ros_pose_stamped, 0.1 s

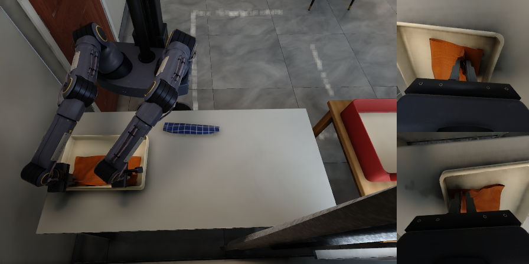R 617 -216 28, -21 -2 -98, -97 -10 21, 13. L 571 14 28, -26 -3 -97, 96 11 -26, 13. Base. Camera 856 341 986, -48 -3 -88, -9 100 1
right_pose: {position: {x: 0.6173, y: -0.2164, z: 0.0285}, orientation: {x: 0.739, y: -0.665, z: -0.070, w: 0.077}}
right_gripper: {position: 0.0128}
left_pose: {position: {x: 0.5706, y: 0.0141, z: 0.0278}, orientation: {x: -0.662, y: -0.738, z: 0.096, w: 0.088}}
left_gripper: {position: 0.0128}
base: {forward: 0.0000, left: 0.0000, turn_left: 0.000}

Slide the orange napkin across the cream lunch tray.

right_pose: {position: {x: 0.6187, y: -0.2160, z: 0.0285}, orientation: {x: 0.741, y: -0.667, z: -0.052, w: 0.056}}
left_pose: {position: {x: 0.5755, y: 0.0139, z: 0.0280}, orientation: {x: -0.664, y: -0.741, z: 0.075, w: 0.066}}
base: {forward: -0.0001, left: 0.0001, turn_left: 0.000}
